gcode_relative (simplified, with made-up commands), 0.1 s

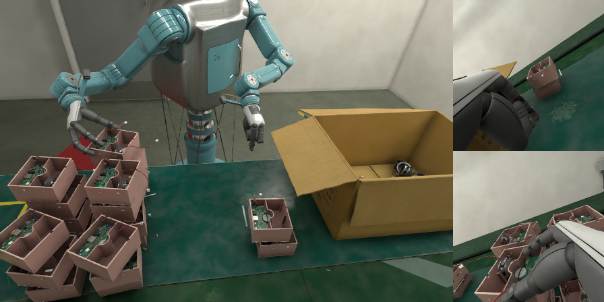R 183 -584 224, 82 35 -45, 41 -91 2, 82, tips 18 0 126, 20 84 129, 3 111 124. L 458 -248 125, 23 -30 -92, -80 48 -36, 0, tips 21 -44 80, 18 -48 125, 6 -43 74. Camera 815 -886 671, -46 64 -62, 79 61 3

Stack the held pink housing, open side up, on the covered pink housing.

T1 G91 G1 X4.2 Y1.1 Z0.0 A0.0 B0.0 C0.0 S66.7
